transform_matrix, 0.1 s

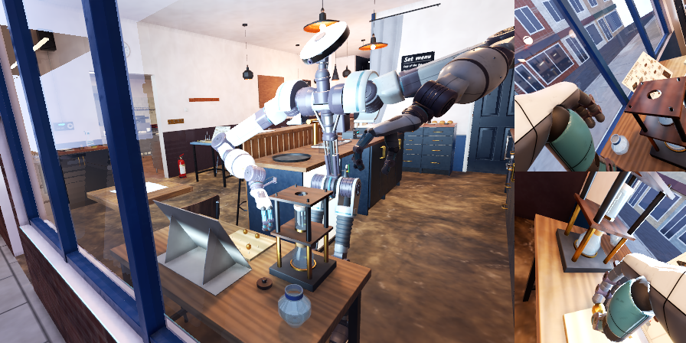R 421 -94 818, 4 4 -100, 64 76 5, 13, tips 22 43 151, 34 77 154, 9 75 153. L 487 393 1155, 19 -17 -97, -74 63 -26, 68, tips 21 -14 153, 34 -102 155, 9 -102 154. Base. Camera 1310 658 1338, -73 -65 -22, -65 76 -6
right matrix: -0.765 0.642 0.040 0.421 0.644 0.765 0.036 -0.094 -0.008 0.053 -0.999 0.818; gripper: 0.013; thumb: 0.022 0.043 0.151; index: 0.034 0.077 0.154; middle: 0.009 0.075 0.153
left matrix: -0.651 -0.735 0.190 0.487 -0.759 0.628 -0.171 0.393 0.006 -0.255 -0.967 1.155; gripper: 0.068; thumb: 0.021 -0.014 0.153; index: 0.034 -0.102 0.155; middle: 0.009 -0.102 0.154
base: 0.000 0.000 0.000

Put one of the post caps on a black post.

right matrix: -0.766 0.642 0.036 0.422 0.643 0.765 0.035 -0.092 -0.005 0.050 -0.999 0.871; gripper: 0.000; thumb: 0.023 0.058 0.147; index: 0.033 0.068 0.152; middle: 0.009 0.069 0.151
left matrix: -0.650 -0.735 0.190 0.487 -0.760 0.628 -0.170 0.394 0.006 -0.255 -0.967 1.156
